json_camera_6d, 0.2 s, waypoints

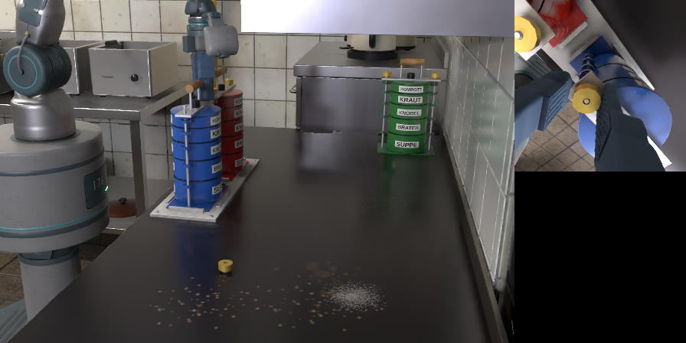R -117 -175 1375, 3 97 25, 37 23 -90, 29. Base. Camera 505, 0 -95 -32
{"arm": {"position": [-0.117, -0.175, 1.375], "rotation": [0.929, -0.118, 0.350, 0.368, 0.227, -0.901], "gripper": 0.029}, "base": [0.000, 0.000, 0.000]}

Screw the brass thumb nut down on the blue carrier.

{"arm": {"position": [-0.113, -0.176, 1.376], "rotation": [0.768, -0.203, 0.608, 0.639, 0.177, -0.748], "gripper": 0.034}, "base": [0.000, 0.000, 0.000]}
